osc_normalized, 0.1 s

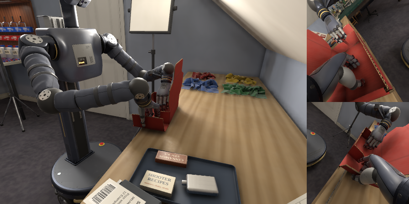R 565 -80 798, 0 0 -100, -22 97 0, 27, tips 21 36 125, 21 106 124, 3 51 121, -13 107 122, -28 104 102. L 516 150 777, 1 0 -100, -25 97 0, 46, tips 15 -17 124, 21 -78 125, 4 -78 125, -13 -78 122, -28 -80 109. Base. Camera 935 -636 1177, -47 79 -39, 86 51 0

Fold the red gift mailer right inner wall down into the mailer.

[0.000, 0.000, 0.000, 0.000, 0.000, 0.000, 0.73, -0.008, -0.004, 0.000, 0.000, 0.000, 0.000, 0.000, -0.010, -0.013, 0.000, 0.000, 0.000, 0.000, 0.000, 0.000, 0.000, 0.000, 0.000, 0.000, 0.000, 0.000, -0.04, 0.000, 0.000, 0.000, 0.000, 0.000, 0.000, 0.000, 0.000, 0.000, 0.000, 0.000, 0.000, 0.000, 0.000, 0.000, 0.000, 0.000, 0.000]
